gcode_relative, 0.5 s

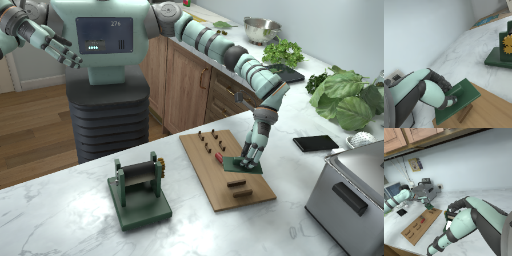R 427 -112 337, -17 80 -58, 98 16 -7, 81, tips 13 -10 103, 18 89 104, 3 90 105. L 655 279 110, -4 -31 -95, -95 31 -7, 10, tips 13 -29 104, 17 -51 105, 3 -51 105. Base. Camera 1148 -101 621, -75 33 -58, 34 94 10

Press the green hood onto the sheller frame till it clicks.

T1 G91 G1 X0.0 Y-0.1 Z0.0
T2 G91 G1 X-10.1 Y-91.8 Z61.2 A-0.2 B0.1 C9.5 S0.0
